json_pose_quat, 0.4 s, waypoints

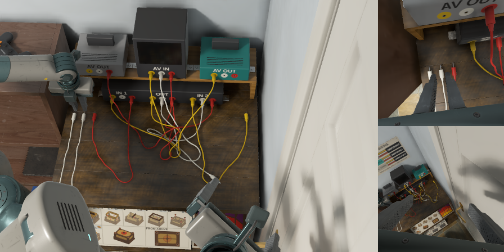R 304 -221 677, 66 30 -69, 5 -93 -36, 128. L 498 567 74, 12 12 -98, 63 -78 -2, 20. Base. Camera -41 -419 1527, 41 38 -83, 66 -75 -1
{"right": {"position": [0.304, -0.221, 0.677], "rotation": [0.177, -0.918, 0.043, -0.353], "gripper": 0.128}, "left": {"position": [0.498, 0.567, 0.074], "rotation": [0.037, -0.939, -0.332, -0.078], "gripper": 0.020}, "base": [0.000, 0.000, 0.000]}

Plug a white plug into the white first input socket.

{"left": {"position": [0.497, 0.567, 0.016], "rotation": [0.037, -0.941, -0.328, -0.078]}}
